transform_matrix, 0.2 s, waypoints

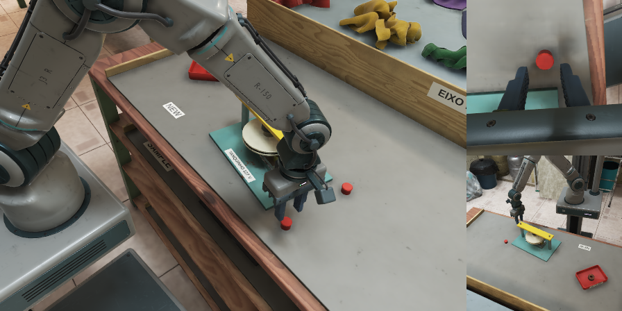R 406 -348 71, 1 0 -100, -96 28 -1, 36. Base. Camera 15 -579 661, 50 51 -70, 71 -70 0
matrix: -0.276 -0.961 0.008 0.406 -0.961 0.276 0.002 -0.348 -0.004 -0.007 -1.000 0.071; gripper: 0.036
base: 0.000 0.000 0.000

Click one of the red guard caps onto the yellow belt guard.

matrix: -0.278 -0.961 0.009 0.405 -0.961 0.278 -0.001 -0.347 -0.001 -0.009 -1.000 0.058
